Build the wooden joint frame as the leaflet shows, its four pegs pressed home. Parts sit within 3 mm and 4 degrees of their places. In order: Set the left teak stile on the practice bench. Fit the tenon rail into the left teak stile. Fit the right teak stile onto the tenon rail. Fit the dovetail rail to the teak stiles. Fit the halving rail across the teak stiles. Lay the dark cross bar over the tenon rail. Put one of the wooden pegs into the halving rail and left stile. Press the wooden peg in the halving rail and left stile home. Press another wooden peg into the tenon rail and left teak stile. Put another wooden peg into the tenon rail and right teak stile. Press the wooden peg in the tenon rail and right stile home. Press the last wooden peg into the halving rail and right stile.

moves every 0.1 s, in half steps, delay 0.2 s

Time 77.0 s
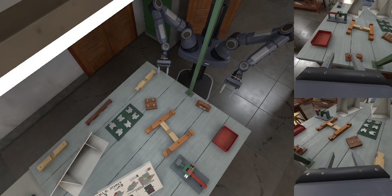C563 R505770435491557419401500511056e492691543 L618770390452557434419500559056e703692461

B457437556
B458439555
B458439555
B460441553
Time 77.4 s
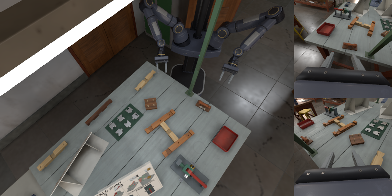C563 R503770445504557418400500495056e473691549 L623770419463557427411500545056e695692502

B462443550
B464448546
B466452543
B469457539
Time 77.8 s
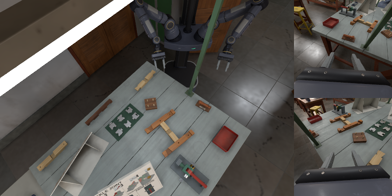C563 R500770453516557420402500480056e455691552 L622770446475557422405500531056e682692539

R502498502 B473462534
B477467530
B480472526
B484479520
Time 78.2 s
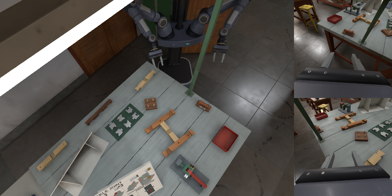C563 R497770460525557422405500469056e441691553 L619770467484557420402500520056e668692566

B488484515
B493490508
hold
B499493500
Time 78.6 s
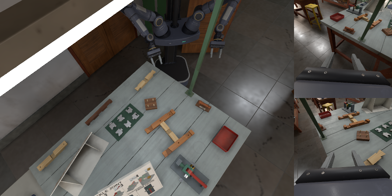C563 R496770463530557424407500463056e434691553 L617770478489557419401500514056e659692579

B498485500
B495473500
B493463500
B492454500
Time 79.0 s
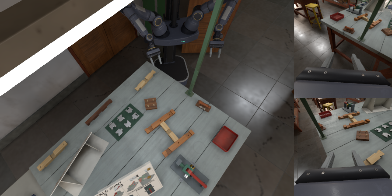C563 R494770463530558424407499462056e430691553 L615771478489557419401500513056e655692581

B491447500
B490440500
B489435500
B488433500
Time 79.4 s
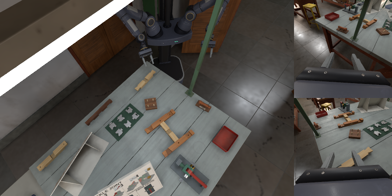C563 R475770464530557424407499463056e412691554 L596770479489557419401500514056e637692582

B487430501
B487429501
B488431500
B489434500
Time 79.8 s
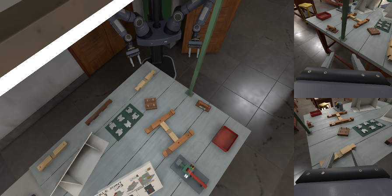C563 R447770466531557424407500462056e384691555 L568770481489557419401500513056e609692583

B490439500
B490444500
B491452500
B493460500
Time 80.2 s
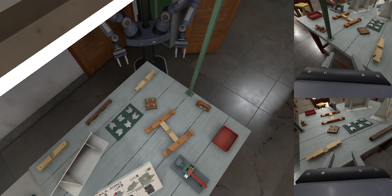C563 R419770467531557424407500462056e356691556 L540770482489558419401500513056e582692585

B495470500
B497481500
hold
hold
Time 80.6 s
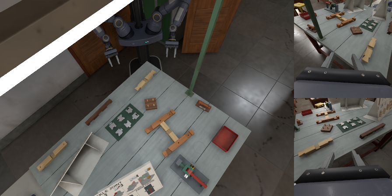C563 R401770468531557424407500462056e339691557 L523770483489557419401500513056e564692585

hold
L490504498500504500510
L475510492500508500500
L459522484502514499500
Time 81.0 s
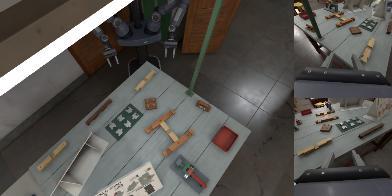C563 R400770468531557424407500462056e337691557 L522770483489557419401500513056e562692586

L444532477502520499500
L427540471502524499500
L417544466502526499500
L416546466504528499500
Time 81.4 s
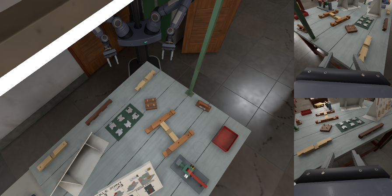C563 R400770468531557424407500462056e337691558 L513775480482558421403501523066e564697578

L414548465504530499500
L414548465502530499500
L416546466502530499500
L423542470504528499500
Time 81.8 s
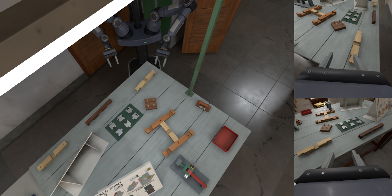C563 R400770468531557424407500462056e337690558 L496785472467561428409501542066e563706560

L432536474502524500500
L451526482502516500500
L471516491502510500500
L486504497
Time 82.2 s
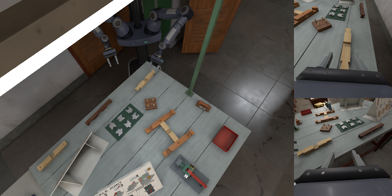C563 R400770468531557424407500462056e337690558 L480794465454562437419500559066e556712544

hold
hold
hold
hold
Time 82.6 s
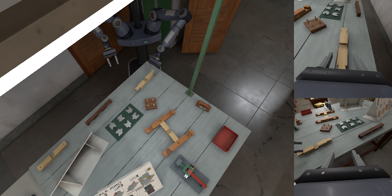C563 R400770468531557424407500462056e337690558 L476796464451563439422499562066e553713541

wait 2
L495504497
L488512489
L479526477
L475534467499500498500
L476542470
L480544479
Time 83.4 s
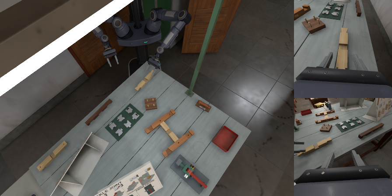C563 R400770468531557424407500462056e337691558 L473799461451563439422499562066e551716537

L489536487
L496524493
L499512498
hold
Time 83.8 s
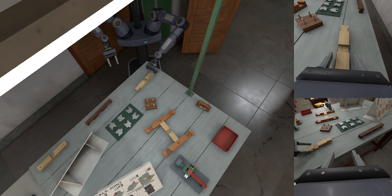C563 R400770468531557424407500462056e337690558 L469808456452563439422500562066e548725531

hold
L501498502500500500460
L501498502500500500460
L500498502500500500460
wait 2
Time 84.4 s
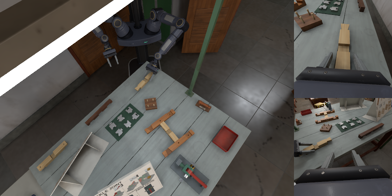C563 R400770468531557424407500462056e337690558 L469809455452563439422501562066e548727530

L501498502500500500460
L501498502500500500460
hold
hold
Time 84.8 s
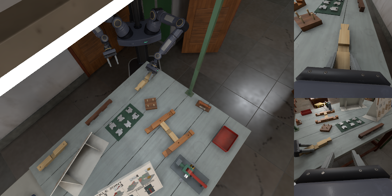C563 R400770468531557424407500462056e337691558 L469809455452563439422501562040e548727530

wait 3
L500484502
L501468502
L509440506500498502500
L522420513498494501500
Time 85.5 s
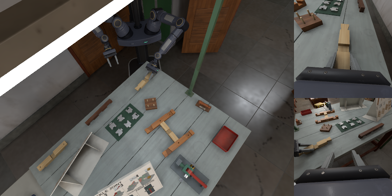C563 R400770468531557424407500462056e337691558 L469808455452563439422500562040e548726531

L549420528500486500500
L574430542500478500500
L591444550500474500500
L596450553500474502500
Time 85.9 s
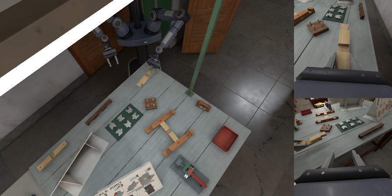C563 R400770468531557424407500462056e337691558 L476793459456563436418500557040e548712537

L594454553500474502500
L596454553500472500500
L594454553500472500500
L596452553500472500500
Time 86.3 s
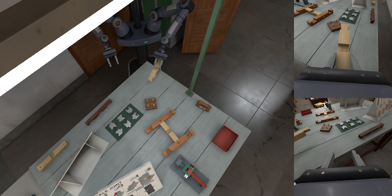C563 R400770468531557424407500462056e337691558 L495783470469563429408500540040e558702555

L591456552500474500500
L583460548500474500500
L562470535498482500500
L536482521498490500500
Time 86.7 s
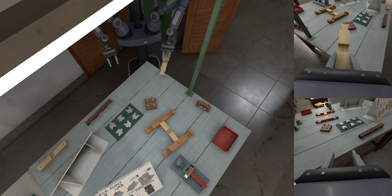C563 R400770468531557424407500462056e337691558 L515774480483563424402500521040e558690575

L518490510500494500500
hold
L500498502
hold
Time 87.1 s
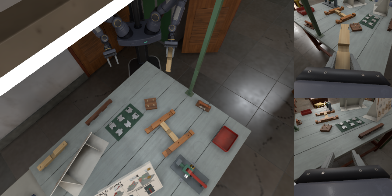C563 R400770468531557424407500462056e337691557 L522770484489563423401500513040e555685584

hold
hold
B501497500
B504492500
B508485500
